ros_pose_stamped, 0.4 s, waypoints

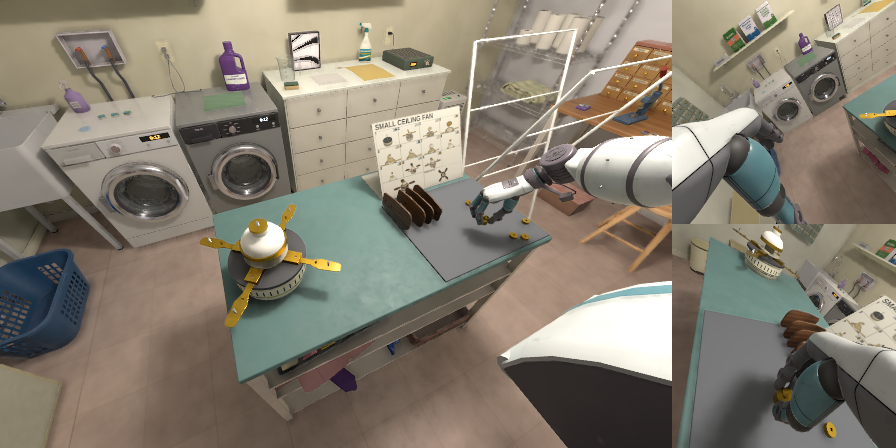R 492 -759 72, 1 -1 -100, 63 78 0, 16, tips 21 38 153, 34 74 155, 9 76 154. L 454 477 558, 0 0 -100, -100 0 0, 119, tips 21 14 152, 30 -130 154, 6 -130 154. Base. Head -25 46. Camera 151 -34 685, 63 -29 -72, -42 -91 0
right_pose: {position: {x: 0.4916, y: -0.7588, z: 0.0723}, orientation: {x: 0.333, y: 0.943, z: -0.001, w: 0.006}}
right_gripper: {position: 0.0163}
right_thumb: {thumb_x: 0.0212, thumb_y: 0.0380, thumb_z: 0.1530}
right_index: {index_x: 0.0341, index_y: 0.0738, index_z: 0.1549}
right_middle: {middle_x: 0.0090, middle_y: 0.0757, middle_z: 0.1541}
left_pose: {position: {x: 0.4544, y: 0.4767, z: 0.5582}, orientation: {x: -0.707, y: 0.707, z: -0.001, w: 0.001}}
left_gripper: {position: 0.1190}
left_thumb: {thumb_x: 0.0214, thumb_y: 0.0135, thumb_z: 0.1519}
left_index: {index_x: 0.0299, index_y: -0.1296, index_z: 0.1536}
left_middle: {middle_x: 0.0058, middle_y: -0.1301, middle_z: 0.1545}
base: {forward: 0.0000, left: 0.0000, turn_left: 0.000}
head: {pan: -0.437, tilt: 0.804}

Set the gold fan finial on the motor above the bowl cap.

right_pose: {position: {x: 0.5073, y: -0.6779, z: 0.1223}, orientation: {x: 0.223, y: 0.975, z: 0.003, w: 0.004}}
right_gripper: {position: 0.0021}
right_thumb: {thumb_x: 0.0231, thumb_y: 0.0485, thumb_z: 0.1502}
right_index: {index_x: 0.0329, index_y: 0.0671, index_z: 0.1529}
right_middle: {middle_x: 0.0089, middle_y: 0.0712, middle_z: 0.1523}
left_pose: {position: {x: 0.4542, y: 0.4765, z: 0.5580}, orientation: {x: -0.707, y: 0.707, z: 0.000, w: 0.001}}
base: {forward: 0.0001, left: 0.0001, turn_left: 0.000}
head: {pan: -0.436, tilt: 0.804}
